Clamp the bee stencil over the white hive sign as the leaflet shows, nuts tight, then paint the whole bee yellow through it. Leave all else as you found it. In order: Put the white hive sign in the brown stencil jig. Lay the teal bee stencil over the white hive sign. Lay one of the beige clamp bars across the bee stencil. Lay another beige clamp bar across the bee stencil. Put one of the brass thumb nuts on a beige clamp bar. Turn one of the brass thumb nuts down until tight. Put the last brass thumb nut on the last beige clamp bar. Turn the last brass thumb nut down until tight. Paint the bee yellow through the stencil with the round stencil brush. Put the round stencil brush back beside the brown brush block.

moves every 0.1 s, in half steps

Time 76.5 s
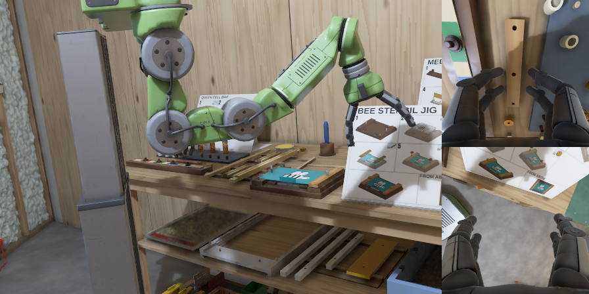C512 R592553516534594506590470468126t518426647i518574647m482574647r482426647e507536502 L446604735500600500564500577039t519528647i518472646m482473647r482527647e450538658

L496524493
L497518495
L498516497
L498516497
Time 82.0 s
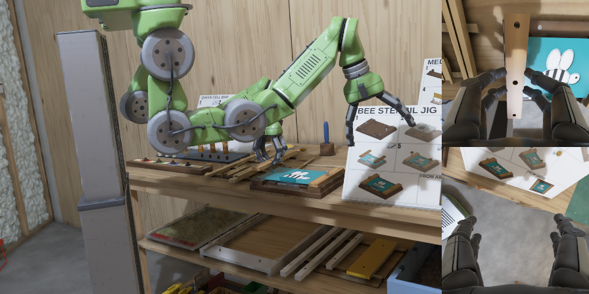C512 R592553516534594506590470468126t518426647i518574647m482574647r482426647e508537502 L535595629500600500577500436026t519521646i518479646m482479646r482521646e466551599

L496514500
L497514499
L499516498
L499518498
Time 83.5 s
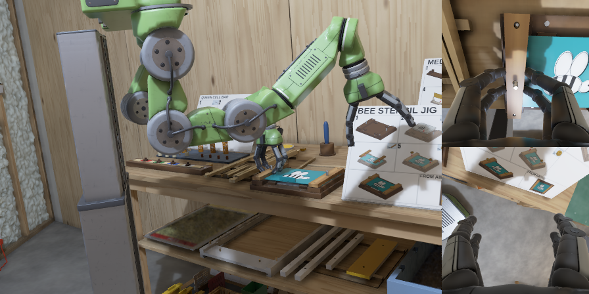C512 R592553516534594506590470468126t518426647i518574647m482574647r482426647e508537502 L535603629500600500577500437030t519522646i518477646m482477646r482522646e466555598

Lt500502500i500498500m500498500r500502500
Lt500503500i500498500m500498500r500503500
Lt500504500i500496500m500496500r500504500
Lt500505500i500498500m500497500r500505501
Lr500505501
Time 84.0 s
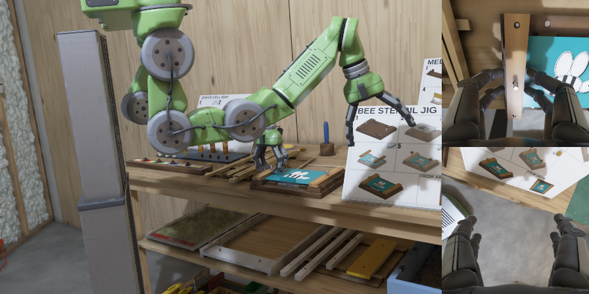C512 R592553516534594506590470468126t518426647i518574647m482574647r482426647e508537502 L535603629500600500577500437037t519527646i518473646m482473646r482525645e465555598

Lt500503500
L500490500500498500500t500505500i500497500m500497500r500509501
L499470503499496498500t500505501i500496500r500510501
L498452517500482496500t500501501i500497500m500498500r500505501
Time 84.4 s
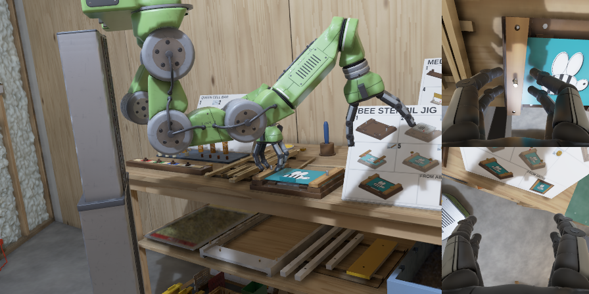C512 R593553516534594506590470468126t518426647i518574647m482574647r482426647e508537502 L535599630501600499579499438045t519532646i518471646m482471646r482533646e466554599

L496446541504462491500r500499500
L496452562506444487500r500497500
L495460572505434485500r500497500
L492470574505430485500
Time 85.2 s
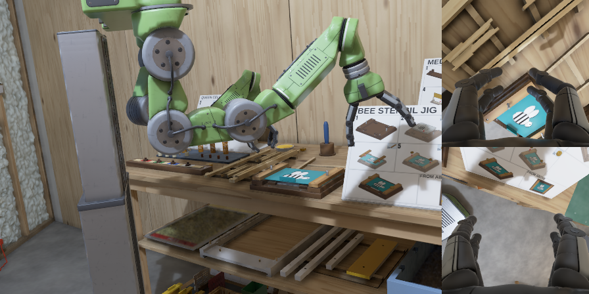C512 R593553516534594506590470468126t518426647i518574647m482574647r482426647e508537502 L530587657513599511595484527044t519530647i518470646m482470646r482530647e468555605

L448494558493424495500
L443498553493424495500
L442498552492422493500
L441498550493422492500
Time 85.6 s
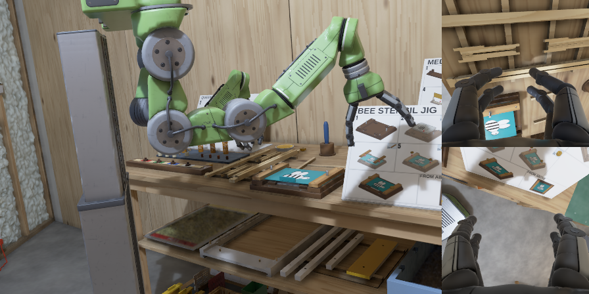C512 R592553516534594506590470468126t518426647i518574647m482574647r482426647e508537502 L519586669511599512565484574044t519530647i518470646m482470646r482530647e467557608

L442498547495424491500
L443498546498424492500
L443500546500424491500
L445498545500424488500
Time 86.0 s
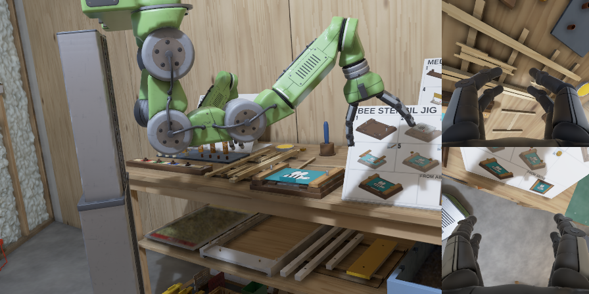C512 R592553516534594506590470468126t518426647i518574647m482574647r482426647e508537502 L507586679511598516516483597044t519530647i518470646m482470646r482530647e465559611

L446498542502426487500
L448498541504426486500
L449500540505426488500
L449502540504426486500
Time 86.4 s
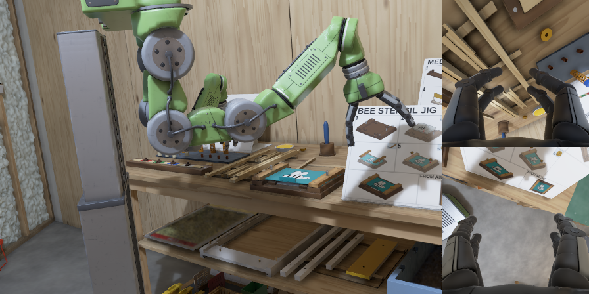C512 R592553516534594506590470468126t518426647i518574647m482574647r482426647e508537502 L497586688510597523462482591044t519530647i518470646m482470646r482530647e463564613

L451504539504426486500
L451508539504426486500
L451514539503426485500
L451522539503424485500
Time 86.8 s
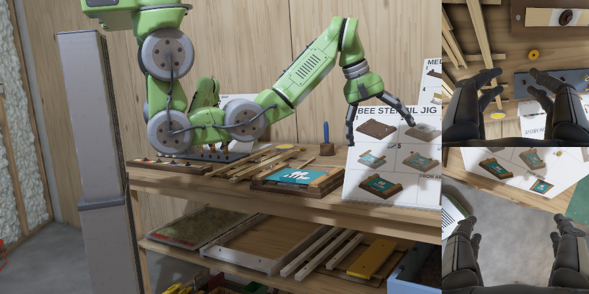C512 R592553516534594506590470468126t518426647i518574647m482574647r482426647e508537502 L487589697507595529419488558044t519530647i518470646m482470646r482530647e461567616

L451526539503424485500
L455532537504428484500
L456540536504432484500
L467546526502446487500
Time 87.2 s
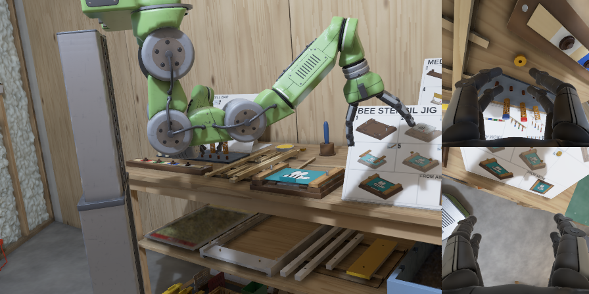C512 R592553516534594506590470468126t518426647i518574647m482574647r482426647e508537502 L478597706501594533401498511044t519530647i518470646m482470646r482530647e460571618

L480544514500470493500
L492532502501488497500
L499516498
hold
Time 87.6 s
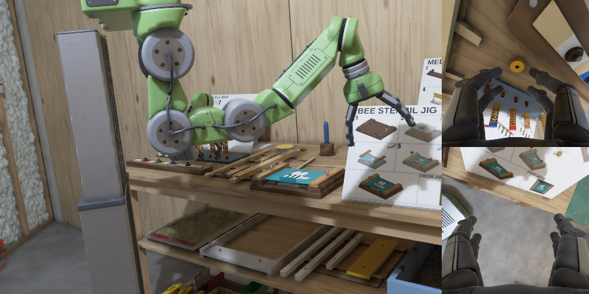C512 R592553516534594506590470468126t518426647i518574647m482574647r482426647e508537502 L477603707500595533400500502044t519530647i518470646m482470646r482530647e459572618

hold
hold
hold
L496506500502496499500
L495514503502492499500
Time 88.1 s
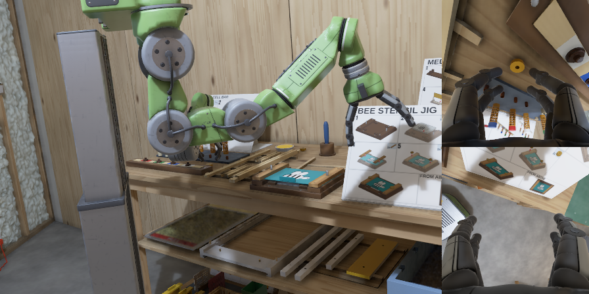C512 R592553516534594506590470468126t518426647i518574647m482574647r482426647e508537502 L476604707500594533400500501044t519530647i518470646m482470646r482530647e459573617

L495518503500492500500
L498516504500496500500
L500514504
L499514503
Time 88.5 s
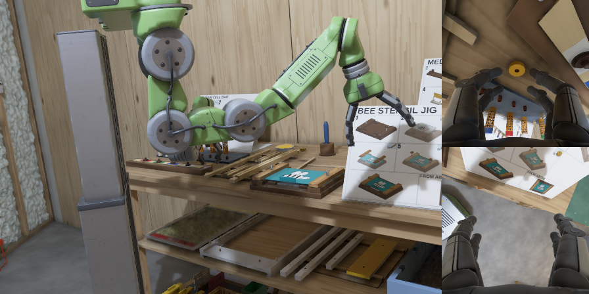C512 R592553516534594506590470468126t518426647i518574647m482574647r482426647e508537502 L476607709499594533400500498044t519530647i518470646m482470646r482530647e459573617

L499514503
L498512504
L498506501
hold
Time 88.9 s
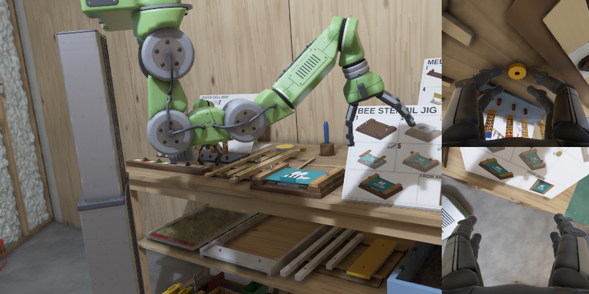C512 R592553516534594506590470468126t518426647i518574647m482574647r482426647e508537502 L476610709499594533400500498044t519530647i518470646m482470646r482530647e459573617

hold
hold
hold
L498498497
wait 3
Lt500494500i500505500m500505500r500494500
Lt500488500i500511500m500511500r500489500
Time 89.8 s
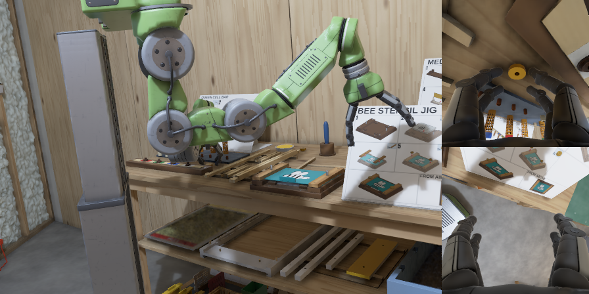C512 R592553516534594506590470468126t518426647i518574647m482574647r482426647e508537502 L476610709499594533400500498039t519527647i518472646m482472646r482527647e459574617

Lt500488500i500511500m500511500r500488500
Lt500498499i500503499m500503499r500496499
Lt500495498i500508498m500508498r500492497
Lt500492497i500512496m500510497r500490496
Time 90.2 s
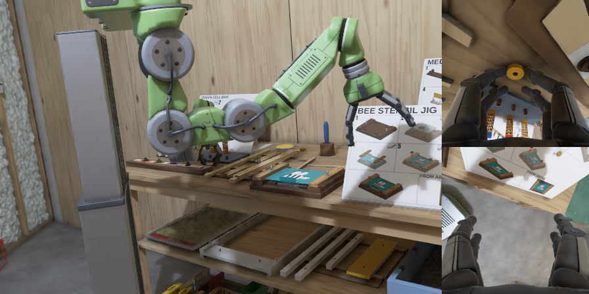C512 R592553516534594506590470468126t518426647i518574647m482574647r482426647e508537502 L476610709499594533400500498026t519521646i518479646m482482645r482517645e459574617

Lt500495499i500507499m500505499r500495499
Li500504499m500500501r500500501
L500486496m500497501r500503501
L501470495i500505499
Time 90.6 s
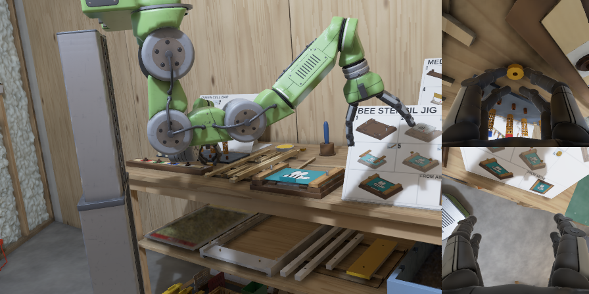C512 R592553516534594506590470468126t518426647i518574647m482574647r482426647e508537502 L476608709499594533400500498026t519520646i518479646m482485645r482515645e459573617

L511450482499500498500
L525438463495500496500
L541438442492500493500i500506498m500501499r500499500
L553446428487500494500t500495499i500508498m500502499r500498500
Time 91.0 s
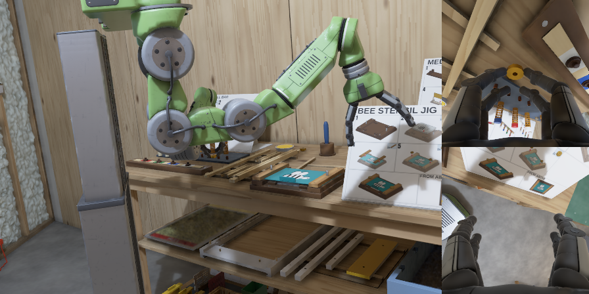C512 R592553516534594506590470468126t518426647i518574647m482574647r482426647e508537502 L483597700502595530400503498025t519520646i518479646m482485645r482515645e460572617

L561460421483500494500t500494498i500509497m500503499r500496499
L565472419479498496500t500493498i500510497m500504499r500496499
L568484422476498495500t500492497i500511496m500505498r500495498
L575492425478500494500t500491497i500513496m500505498r500495498
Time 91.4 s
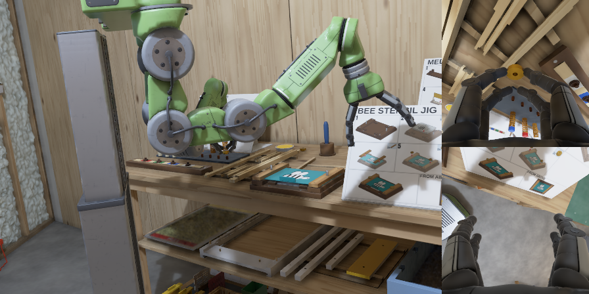C512 R592553516534594506590470468126t518426647i518574647m482574647r482426647e508537502 L496592684505598517400506496024t519519646i518480646m482489643r482510643e463568614

L583498432484500493500
L591498441495500491500t500492498i500511497m500504499r500496499
L592500443t500505502i500494503m500492504r500509504
L584498434502498499500
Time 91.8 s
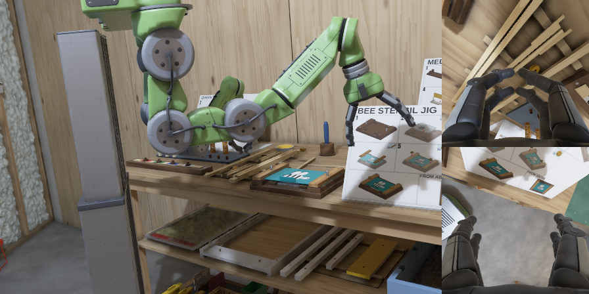C512 R592553516534594506590470468126t518426647i518574647m482574647r482426647e508537502 L515592671508599513400509496009t519513645i518488644m482488644r482511644e467568611

L563498429502498503500
L532498454t500502501
L506498483
Le490464490
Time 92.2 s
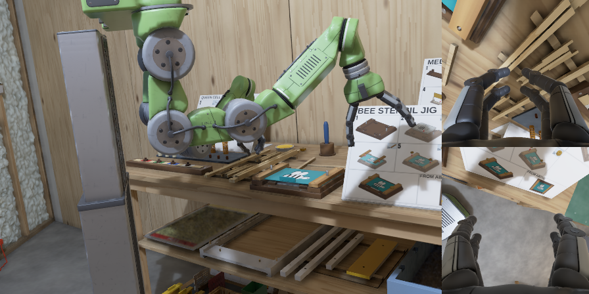C512 R592553516534594506590470468126t518426647i518574647m482574647r482426647e508537502 L521592664507599515400507495018t519517646i518483646m482483646r482517646e469568608

Le489464493
Le491464492
Le491464492
hold
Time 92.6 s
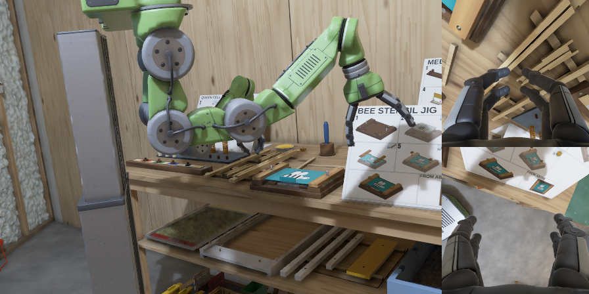C512 R592553516534594506590470468126t518426647i518574647m482574647r482426647e508537502 L521592664507599514400508495018t519517646i518483646m482483646r482517646e469568608

hold
L492500502504492502500t500506500i500494500m500494500r500506500
L483504507507482505500t500510500i500489500m500489500r500511500
Re503502501 L476510511512474509500e494500490
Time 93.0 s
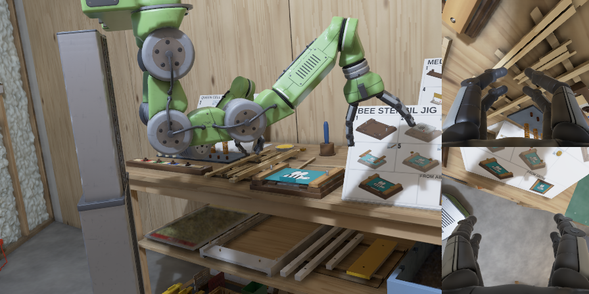C512 R592553516534594506590470468126t518426647i518574647m482574647r482426647e508537502 L519593665503598518401506487032t519524646i518476646m482476646r482524647e468569608

L472512516516466512500m500494500r500506500
L469514518519462512500
L467516519520460514500
L467514519520460514500
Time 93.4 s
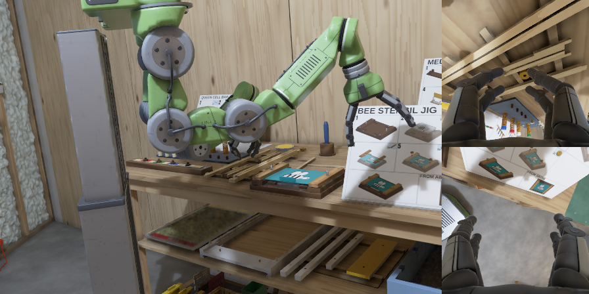C512 R592553516534594506590470468126t518426647i518574647m482574647r482426647e508537502 L512596669487595529408500462039t519527646i518472646m482473646r482527647e468570606

L470514520519460512500
L468514521519460512500
L468516521518460515500
L467514519518460515500
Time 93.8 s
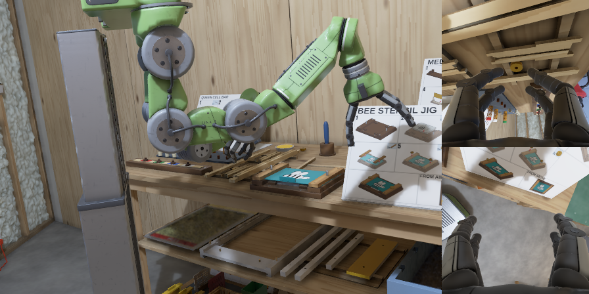C512 R592553516534594506590470468126t518426647i518574647m482574647r482426647e508537502 L505599674469588535423498437039t519527646i518472646m482473646r482527647e469571606

L470514517517464513500
L476510514514472508500
L483506510510480506500
L490502506
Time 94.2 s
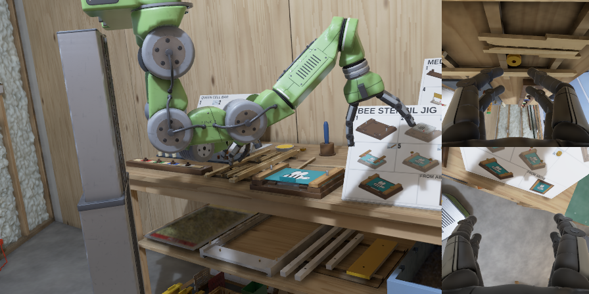C512 R592553516534594506590470468126t518426647i518574647m482574647r482426647e508537502 L501601677457583536436500423039t519527646i518472646m482473646r482527647e471571608

L496500500501496502500
hold
hold
L497512499502502499500
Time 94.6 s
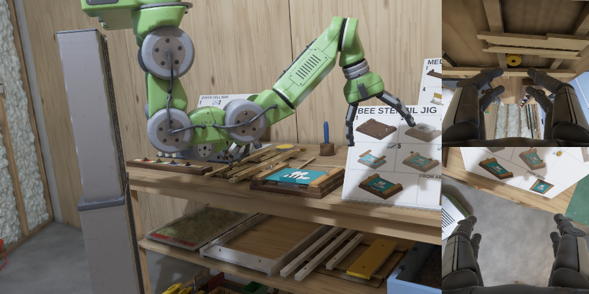C512 R592553516534594506590470468126t518426647i518574647m482574647r482426647e508537502 L501601677457583535437500423039t519527646i518472646m482473646r482527647e471571608

L494526501
L493528500
L495518499
L493510492
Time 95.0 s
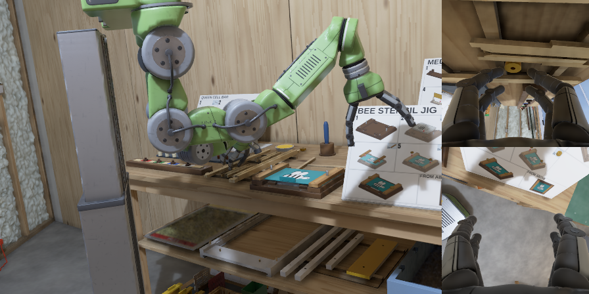C512 R592553516534594506590470468126t518426647i518574647m482574647r482426647e508537502 L500606678457583536436501423039t519527646i518472646m482473646r482527647e470573607

L490504490i500500501
L488504486
L488508486i500503501
L486512487i500505500
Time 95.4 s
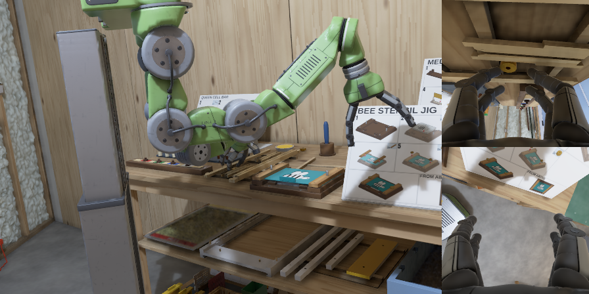C512 R592553516534594506590470468126t518426647i518574647m482574647r482426647e508537502 L498606676458583537436502423044t519527646i518467647m482473646r482527647e468574605

L485518486
L482520485i500509499
L481520483i500512499
Li500515499
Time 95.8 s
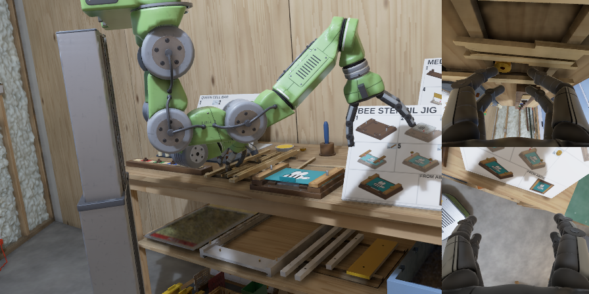C512 R592553516534594506590470468126t518426647i518574647m482574647r482426647e508537502 L497606674459583538436504423048t519527646i518463647m482473646r482527647e465575603

L489520493i500518499
Li500514498
Li500505499
Li500496500
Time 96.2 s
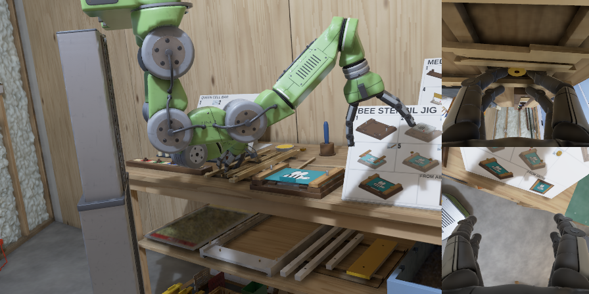C512 R592553516534594506590470468126t518426647i518574647m482574647r482426647e508537502 L495608673457583536436501423031t519527646i518480645m482473646r482527646e465575603

Li500493501
Li500493501r500501501
L499502498500502500500
L500502496499506498500
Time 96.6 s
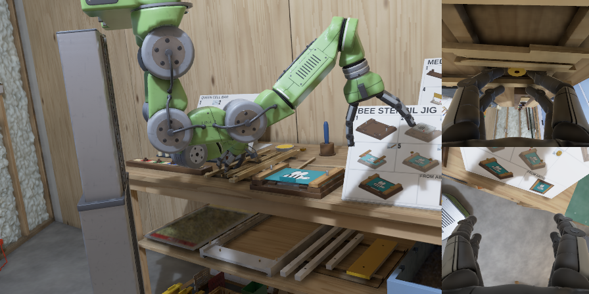C512 R592553516534594506590470468126t518426647i518574647m482574647r482426647e508537502 L496608673457582537435500424038t519527646i518473646m482473646r482527646e465575603

L500502496499508498500
L500502496499510498500
L500502496499510498500
L500502496499510498500r500501501
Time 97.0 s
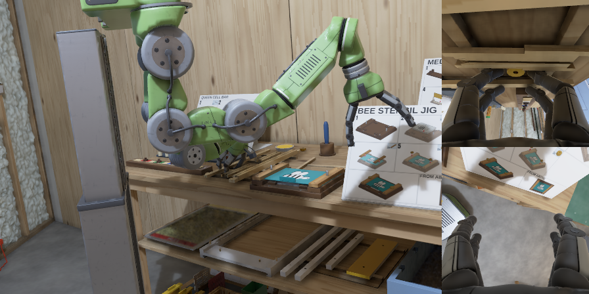C512 R592553516534594506590470468126t518426647i518574647m482574647r482426647e508537502 L496608672460583539430500428038t519527646i518473646m482473646r482527646e463575601

L500502496499508498500
L500502496499508498500
hold
hold
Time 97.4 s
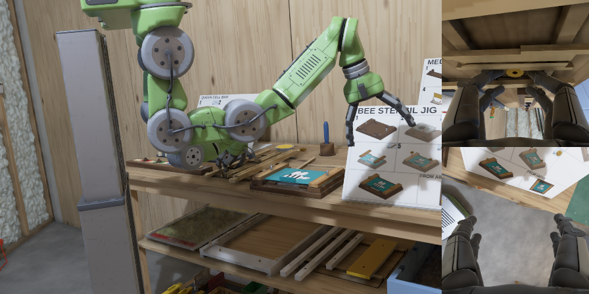C512 R592553516534594506590470468126t518426647i518574647m482574647r482426647e508537502 L496608672462583541427500431038t519527646i518473646m482473646r482528647e462576600

hold
Lt500495500i500505500m500505500r500495500
Lt500490500i500510500m500510500
Lt500496500i500505500m500505500
Lt500495500i500505500m500505500r500494500
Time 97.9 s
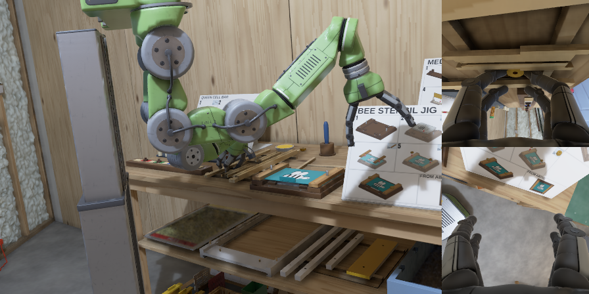C512 R592553516534594506590470468126t518426647i518574647m482574647r482426647e508537502 L496608672462583541427500431027t519521647i518478647m482479646r482525647e462576600

Lt500501500i500500499m500503500r500495500
Lr500495500
Lr500495500
Lt500496499i500505499m500503499r500496499
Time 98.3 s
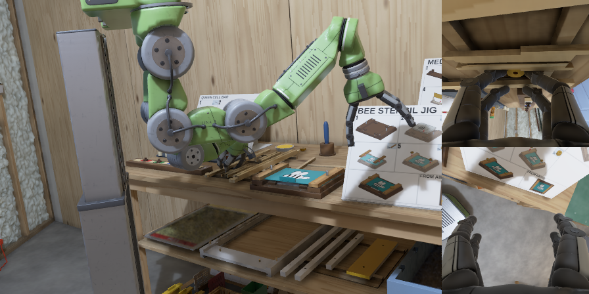C512 R592553516534594506590470468126t518426647i518574647m482574647r482426647e508537502 L496608672462583541427500431028t519522647i518478646m482482646r482520646e462576600

Lt500490497i500513497m500511496r500490497
Lt500486495i500520494m500517493r500483494
Lt500486495i500520493m500516493r500484494
Lt500488496i500517494m500508497r500492497
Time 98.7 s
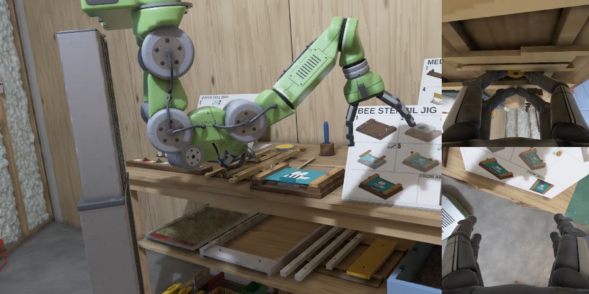C512 R592553516534594506590470468126t518426647i518574647m482574647r482426647e508537502 L496609672462583541427500431023t519520646i518481646m482495641r482508642e462576600

L499490498t500486495i500518493m500505498r500495498
L501472497500502500500
L509452492497506502500t500491497i500512496m500499501r500501500
L525440483492514502500t500495498i500507498m500494502r500506502
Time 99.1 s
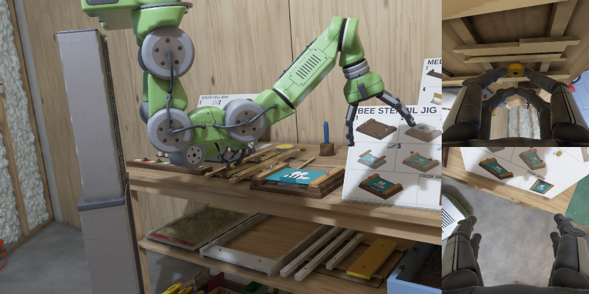C512 R592553516534594506590470468126t518426647i518574647m482574647r482426647e508537502 L498602671463584540425499434023t519520646i518480646m482495642r482509642e463575601

L538442474488520502500t500494498i500508498m500495502r500505502
L552450466483528503500t500492497i500510496m500499500r500501500
L558462460481532504500t500490497i500513496m500503499r500497499
L561468458484534504500t500489496i500515495m500506498r500494498
